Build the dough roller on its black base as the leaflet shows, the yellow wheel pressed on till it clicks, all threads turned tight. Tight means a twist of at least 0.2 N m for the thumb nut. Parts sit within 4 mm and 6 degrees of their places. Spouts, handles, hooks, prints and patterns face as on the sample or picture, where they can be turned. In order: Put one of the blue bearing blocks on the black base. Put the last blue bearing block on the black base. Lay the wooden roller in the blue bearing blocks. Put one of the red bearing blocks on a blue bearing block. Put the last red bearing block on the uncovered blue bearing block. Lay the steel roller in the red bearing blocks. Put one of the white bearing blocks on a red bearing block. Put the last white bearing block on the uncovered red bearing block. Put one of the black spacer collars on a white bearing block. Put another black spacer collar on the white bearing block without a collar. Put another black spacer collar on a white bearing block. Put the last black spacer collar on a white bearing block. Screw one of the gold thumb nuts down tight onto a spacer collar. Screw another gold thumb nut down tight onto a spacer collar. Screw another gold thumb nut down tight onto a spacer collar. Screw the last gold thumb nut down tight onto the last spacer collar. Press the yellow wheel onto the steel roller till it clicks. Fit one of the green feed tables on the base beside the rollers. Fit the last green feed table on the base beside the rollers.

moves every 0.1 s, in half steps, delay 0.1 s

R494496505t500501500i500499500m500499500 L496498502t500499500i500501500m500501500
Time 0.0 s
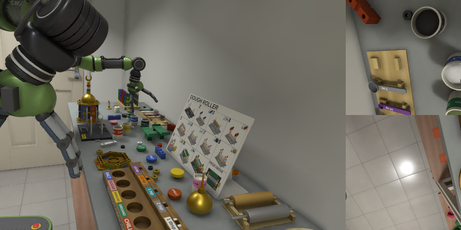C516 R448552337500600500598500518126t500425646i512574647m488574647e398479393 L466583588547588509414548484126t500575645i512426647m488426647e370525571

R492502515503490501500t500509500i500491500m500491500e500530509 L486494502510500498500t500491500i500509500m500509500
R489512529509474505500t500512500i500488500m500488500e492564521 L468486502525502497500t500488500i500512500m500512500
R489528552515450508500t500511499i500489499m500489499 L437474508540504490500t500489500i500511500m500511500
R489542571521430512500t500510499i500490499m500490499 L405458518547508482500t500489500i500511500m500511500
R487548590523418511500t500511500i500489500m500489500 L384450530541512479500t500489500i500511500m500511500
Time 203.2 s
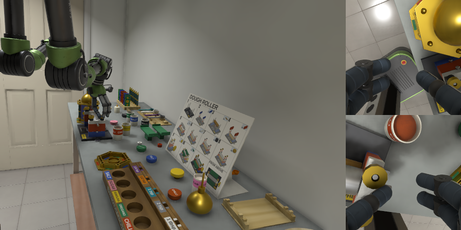C516 R424584522526595482577468445027t500478645i512523647m488522646e422527437 L366565574501600500600499502028t500523645i512478647m488478646e350530490

R505506529517446536500t500500501i500496500m500496500
R505508506513426536500t500501499i500495500m500495500
R503504496514426533500t500502499i500495500
R499502494511472524500i500495500m500495500
R498500496508528512500i500495500m500495500
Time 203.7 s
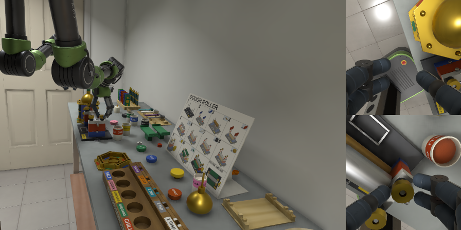C516 R423586529506600497597494475024t500477645i512518647m488518646e426526440 L367565575500600500600500502028t500523645i512478647m488478646e350530490

R499500498502578504500i500495500m500495500
R499500498500604500500i500498500m500501500
R499500498500614500500t500503499i500498499m500497499
R499498498503618501500t500508498i500495498m500494498
R497498499503612501500t500512496i500492496m500490496
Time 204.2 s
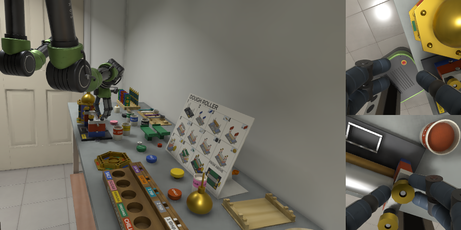C516 R424586529501600499575499434020t500478645i512514647m488516647e425528432 L366565574500600500600500502028t500523645i512478647m488478646e350530490

R497498499504602500500i500491496
R497496499504580500500t500511496m500490496
R497496499504556498500i500491497m500491497
R498496501502532499500
hold
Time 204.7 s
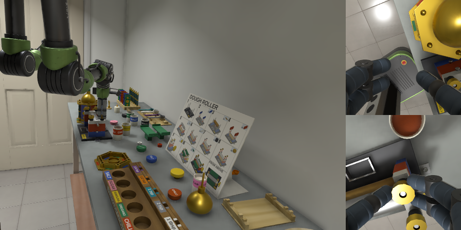C516 R424587529500600500517500401016t500481644i512513646m488514646e423529425 L366565574500600500600500502028t500523645i512478647m488478646e350530490

Rt500509497i500492497
Rt500510497i500491497
hold
hold
Rm500490496
hold
hold
L500498496
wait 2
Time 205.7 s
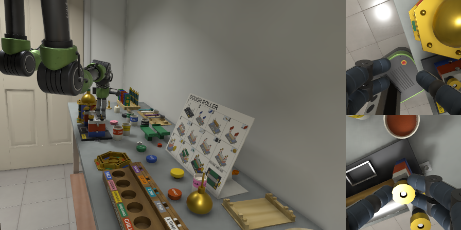C516 R424587529500600500511500401015t500481644i512513646m488514646e422529425 L366565574500600500600500502028t500523645i512478647m488478646e350530490

hold
R498494501486500498500t500508497i500493497m500492497
R503488501471498496500t500503499i500497499m500497499
R525486497459482493500t500499500i500501500m500501500
R548484489455464490500t500498500i500502500m500502500
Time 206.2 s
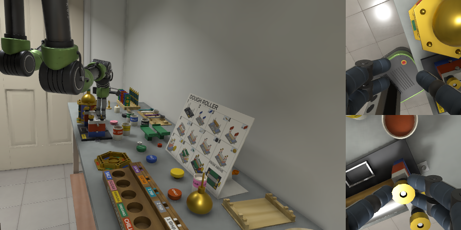C516 R424586529501600493511493401016t500480645i512513646m488514646e423529429 L366565574500600500600500502028t500523645i512478647m488478646e350530490

R554486464462450489500t500498500i500504501m500503500
R537488443469444490500t500497500i500505500m500503500
R499492436481444493500i500505500m500504500
R462496447491442495500t500499500i500506500m500504500
R443500483496442497500t500501500m500504500
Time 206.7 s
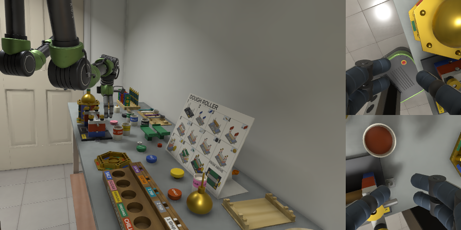C516 R431584521514595471540467414025t500476645i512518646m488519647e424527436 L367565574500600500600500502028t500523645i512478647m488478646e350530490

R441504519501442502500t500500501
R465504552510444511500
R490508562518442525500
R506508546520436533500t500499500
R509506520519426535500i500496500m500496500
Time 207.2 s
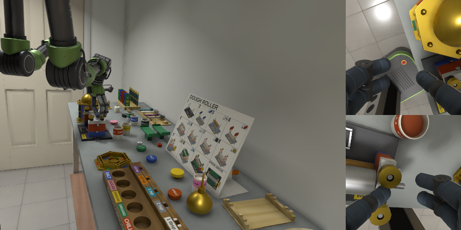C516 R422584526521596482573472438028t500477645i512522647m488523647e422527438 L366565574500600500600500502028t500523645i512478647m488478646e350530490

R507506501516418534500i500495500m500495500
R503504496515420533500i500495500m500495500
R499504498511446524500i500495500m500495500
R500500500506480513500i500495500m500495500
R500500500502520504500i500498500m500495500
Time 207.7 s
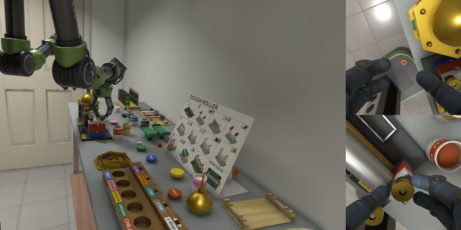C516 R423586529502600500599498483024t500476645i512517647m488517647e426526440 L366565574500600500600500502028t500523645i512478647m488478646e350530490

R499500498501554502500t500501500i500498499m500499499
R499500498500584500500t500511497i500491497m500492497
R498500496500604500500t500524490i500482492m500481492 L498498496
R498498496500614500500t500533481i500473486m500471485
R499498498503618501500t500533479i500472484m500470483
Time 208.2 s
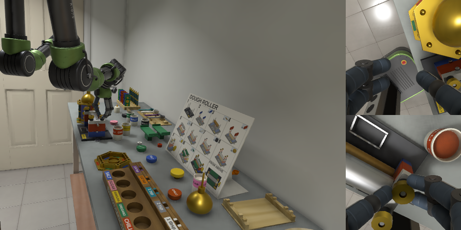C516 R423586529501600500585499447015t500481644i512512646m488514646e425528434 L366565574500600500600500502028t500523645i512478647m488478646e350530490

R499496498503612501500t500534480i500472485m500470484
R499496498504602500500i500472484
R499496498504580500500t500533481
R499496498504556500500
R499496498503532501500
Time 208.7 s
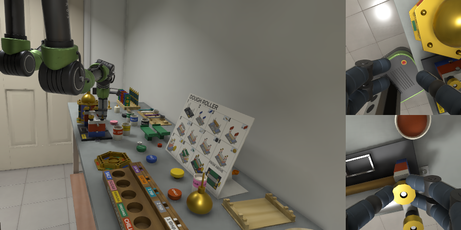C516 R423587529500600499525499403012t500483643i512511645m488513646e423529426 L366565574500600500600500502028t500523645i512478647m488478646e350530490

hold
hold
hold
hold
R499496498502498499500t500526487i500478489m500477489
R499496498502494499500t500509496i500492497m500492497
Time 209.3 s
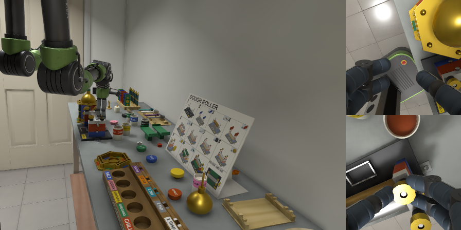C516 R423587529500600500511500401012t500483643i512511645m488513646e422529425 L366565574500600500600500502028t500523645i512478647m488478646e350530490

R499496498502488499500t500499500i500501500m500501500
R499496498502478499500t500498500i500502500m500502500
R499496498500454500500
R499498498500428500500
R499498498500406500500
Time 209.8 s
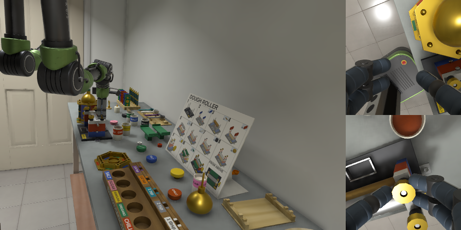C516 R423586529501600500524500403019t500480643i512515646m488517646e423529425 L366565574500600500600500502028t500523645i512478647m488478646e350530490

R499500498500392500500
R499498498500384500500
R496498497501382502500t500496502i500501500m500497500
R497496499501388502500m500496500
R499498498501402502500t500503500i500496499m500496499
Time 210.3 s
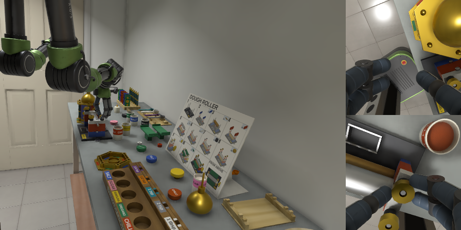C516 R423586529501600500584499446020t500479644i512515646m488516646e425528434 L366565574500600500600500502028t500523645i512478647m488478646e350530490

R500498500501438502500t500521492i500483494m500485494
R500498500500476500500t500533482i500472487m500474487
R498498501500520500500t500533480i500470484m500473485
R500496500500554500500t500533480i500469483m500472484
R500496500500586500500t500532481i500469484
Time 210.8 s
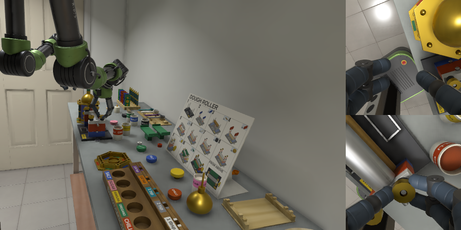C516 R423587529500600500598500482013t500483643i512514646m488512645e426526440 L366565574500600500600500502028t500523645i512478647m488478646e350530490

R502496499500604500500
R502496499502616499500
R502496499503618501500
R502496499504612500500
R502496499504600500500
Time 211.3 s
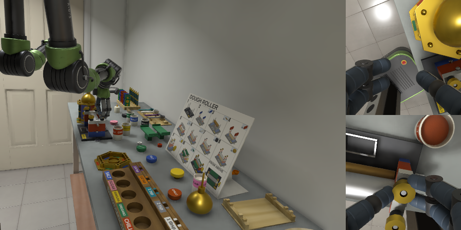C516 R423587529501600499562499421013t500483643i512513645m488512645e424529430 L366565574500600500600500502028t500523645i512478647m488478646e350530490

R502496499504578500500
R500496500503554501500t500525487i500477489m500478489
Rt500509497i500492497m500492497
R502496499502508499500t500499500i500501500m500501500
R501496497502494499500t500498500i500501500m500501500
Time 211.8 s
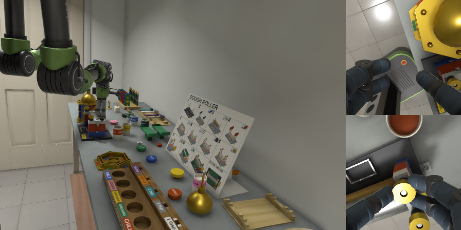C516 R423587529500600500513500401014t500482643i512514646m488513646e423529425 L366565574500600500600500502028t500523645i512478647m488478646e350530490

R501498497500480500500
R498498496500454500500m500499499
R498498496500428500500
R498498496500404500500i500499499
R499500498500390500500
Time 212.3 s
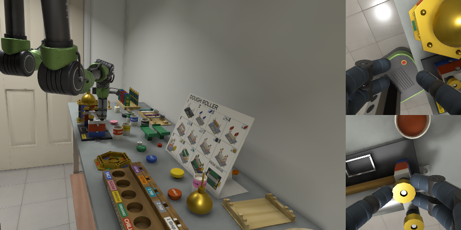C516 R423586529501600500534500406019t500480643i512516646m488516646e423529426 L366565574500600500600500502028t500523645i512478647m488478646e350530490

R499500498500382500500m500498499
R499498498500382500500t500496502i500502501m500502501
R499498498501390502500t500510497i500490497m500492497
R497496499499404503500t500525489i500479491m500480492
R499496498499438503500t500534480i500472485m500472486
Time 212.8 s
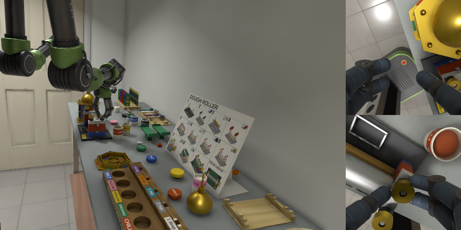C516 R423587529501600500592499460018t500480644i512515646m488515645e426527436 L366565574500600500600500502028t500523645i512478647m488478646e350530490

R499496498500476500500t500528485i500477489m500477489
R499496498500518500500t500529483i500475487m500475487
R499496498500554500500t500530482i500474486m500474486
R499496498501584502500
R501496497503604501500
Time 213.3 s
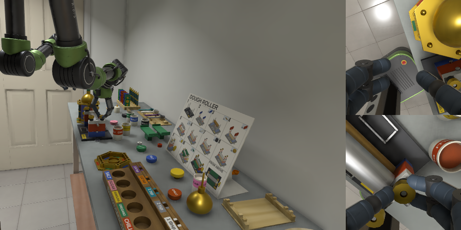C516 R423587529501600500596499473013t500483642i512512645m488513645e426527439 L366565574500600500600500502028t500523645i512478647m488478646e350530490

R501496497503614501500
R501496497503618501500
R501496497503612501500
R501496497503602501500
R499496498503580501500
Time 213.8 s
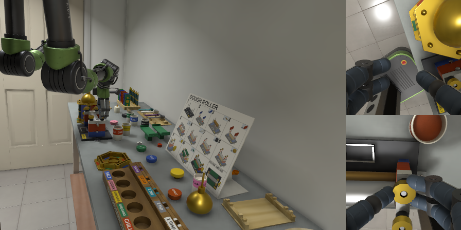C516 R423587529501600499549499413012t500483642i512512645m488513645e423529428 L366565574500600500600500502028t500523645i512478647m488478646e350530490

R499496498503556501500
R499496498502532499500
R499496498502516499500
hold
Rt500530483i500476487m500472485
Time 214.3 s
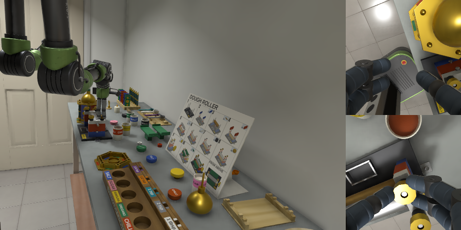C516 R424587529500600500512500401013t500483642i512511645m488514645e422529425 L366565574500600500600500502028t500523645i512478647m488478646e350530490

hold
hold
Rt500516493i500487495m500485494
Rt500500499i500499500m500499500
Rt500499500i500501500m500501500
Rt500498500i500502500m500502500
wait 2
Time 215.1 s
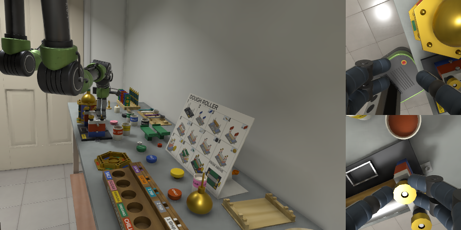C516 R424586529500600501511500401019t500480643i512514646m488518646e422529425 L366565574500600500600500502028t500523645i512478647m488478646e350530490

R498498496i500500499m500499499
hold
R499484494t500491502i500513500m500510500
R505458491501498502500t500480502i500526500m500523500
R530450475501492502500t500480502i500527500m500522501
R567460446496486502500t500488501i500515501m500514501
R598484421495482503500i500505501m500505501
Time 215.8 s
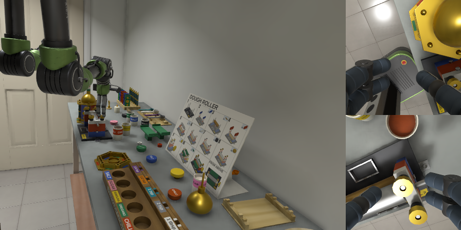C516 R425581528500600501512501401055t500464645i512536646m488536646e423530424 L366565574500600500600500502028t500523645i512478647m488478646e350530490

R615502406494482501500t500498500m500501500
R619516400494484501500i500499500
R619522400494484501500
R617524401496486500500
R617526401496486500500
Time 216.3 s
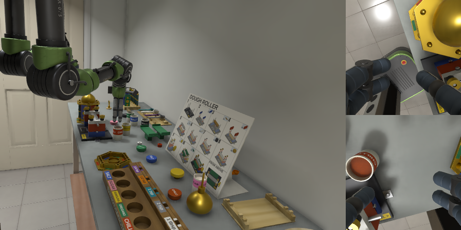C516 R448581509498600497524497403065t500458645i512541647m488540647e422530413 L366565574500600500600500502028t500523645i512478647m488478646e350530490

R617526401497486499500
R617528401497486499500
R616528399497484499500
R616526399499484498500
R618526398499484498500
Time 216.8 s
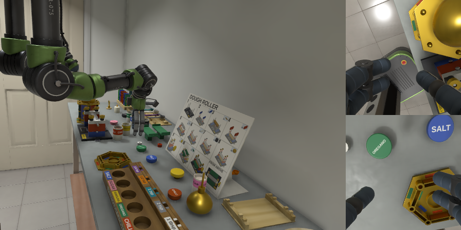C516 R472587488498600495534496406065t500458645i512541647m488540646e420530412 L366565574500600500600500502028t500523645i512478647m488478646e350530490

R618526398501486497500
R618526398501486497500
R615528397502486499500
R615530397504484498500
R611534399504482498500
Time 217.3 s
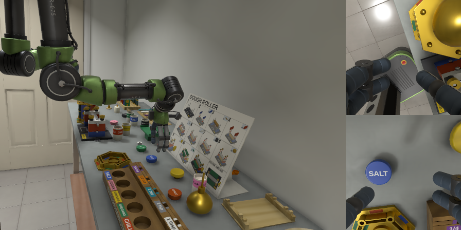C516 R497593467499600497544498410065t500458645i512541647m488540646e427530416 L366565574500600500600500502028t500523645i512478647m488478646e350530490

R596538413504484498500
R568542437504488498500
R538538464502492499500
R516524483
hold
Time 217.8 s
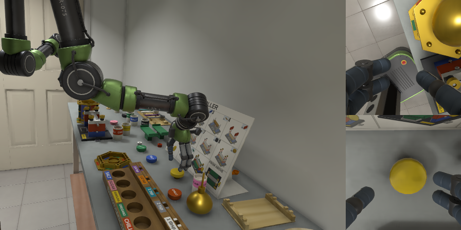C516 R515601450500600500553501415065t500458645i512541647m488540646e441528418 L367565574500600500600500502028t500523645i512478647m488478646e350530490

hold
hold
hold
hold
hold
hold
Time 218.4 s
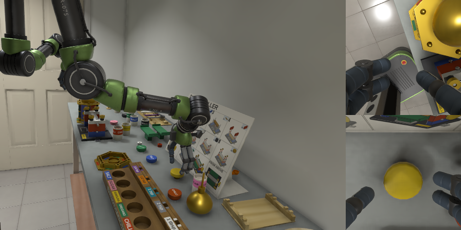C516 R516603450500600500554500416065t500458645i512541647m488540646e442528418 L366565574500600500600500502028t500523645i512478647m488478646e350530490

hold
R498498501
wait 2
R497498499
hold
R497500499
R497508499
R498516501502498499500
R498522501
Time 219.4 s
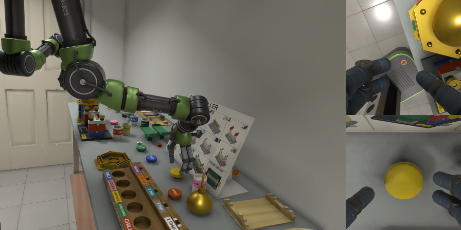C516 R515603450500600500554500416065t500458645i512541647m488540646e442528418 L366565574500600500600500502028t500523645i512478647m488478646e350530490

R500524500t500501500
R499520498t500507500i500495500m500495500
R499514498t500502500i500498500m500498500
R499508498t500510499i500492499m500492499
Rt500498500i500501500m500501500
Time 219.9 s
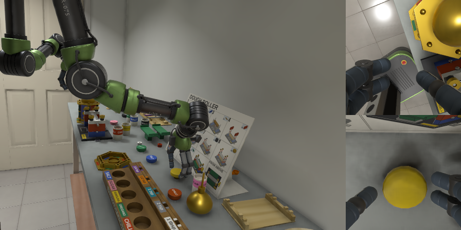C516 R515608450500600501554501416059t500462645i512538647m488538647e444528418 L366565574500600500600500502028t500523645i512478647m488478646e350530490

Ri500501500
Rt500504501i500496501m500496501
Rt500505500i500495500m500495500
Rt500505500i500495500m500495500
Rt500505500i500495500m500495500
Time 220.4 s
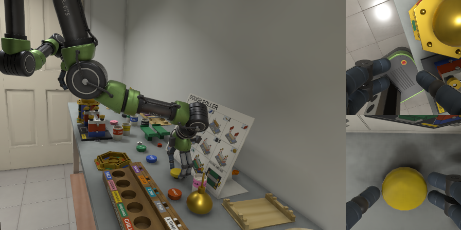C516 R515608450500600501554501416050t500466645i512534647m488534647e444528418 L366565574500600500600500502028t500523645i512478647m488478646e350530490

R497500499t500505500i500495500m500495500
Rt500501500i500499500m500499500
Rt500510497i500493498m500492498
Rt500520494i500485496m500485496
Rt500527490i500479494m500479494
hold
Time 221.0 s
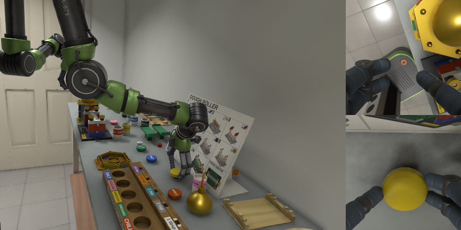C516 R515608450500600501554501416043t500470645i512531646m488531646e444528418 L366565574500600500600500502028t500523645i512478647m488478646e350530490

Rt500526491i500478494m500478494
hold
hold
R497474499502498499500
R491454504505494497500
R466446518522476494500
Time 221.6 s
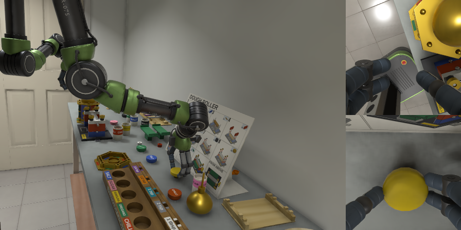C516 R515606450501600501555501416043t500471644i512531646m488531646e443528418 L366565574500600500600500502028t500523645i512478647m488478646e350530490

R433454536539456488500
R401468553554440483500
R381478567562432482500
R369486575568430479500
R367488578569432478500
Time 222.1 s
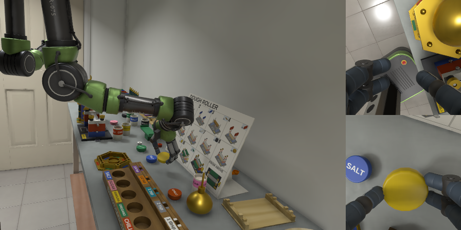C516 R499598461504594534581516444043t500471644i512531646m488531646e430530415 L366565574500600500600500502028t500523645i512478647m488478646e350530490

R365492579569436477500
R365490579569438474500
R362490578570440471500
R362490578572442470500
R364492577572444470500
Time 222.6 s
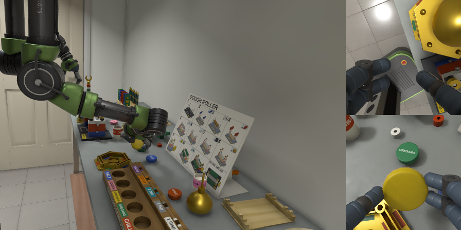C516 R470596480495566575599512496043t500471644i512531646m488531646e416530412 L366565574500600500600500502028t500523645i512478647m488478646e350530490

R364492577573446468500
R364492577574448465500
R364494577576450464500
R369498578575450462500
R378504575572454461500
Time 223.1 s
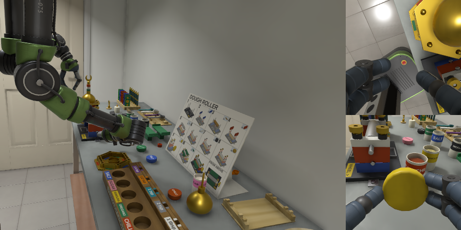C516 R441594498473524593592479532043t500471644i512531646m488531646e414530408 L366565574500600500600500502028t500523645i512478647m488478646e350530490

R406516562557464466500
R436524548539476475500
R467522529520488486500
hold
hold
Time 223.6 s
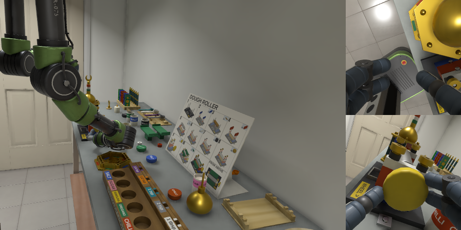C516 R425596509456500590578450538043t500471644i512531646m488531646e423530415 L366565574500600500600500502028t500523645i512478647m488478646e350530490

hold
hold
hold
R499502503500502500500
R498504505
R495502509
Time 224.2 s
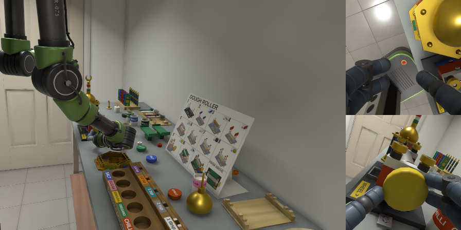C516 R425597509456500590578450538043t500471644i512531646m488531646e424530416 L366565574500600500600500502028t500523645i512478647m488478646e350530490

R494500512502502499500
R491500513t500525492m500477493
R491500513
hold
hold
